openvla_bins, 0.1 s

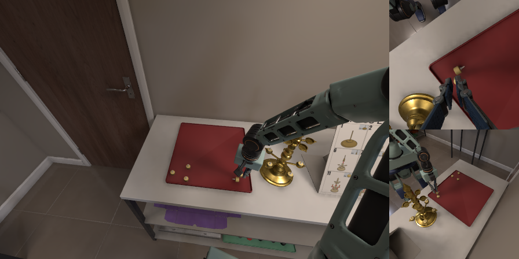R 213 195 735, 7 60 79, -91 -28 30, 10. Camera 727, 0 -71 -70

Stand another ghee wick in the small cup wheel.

127 128 128 137 145 137 34
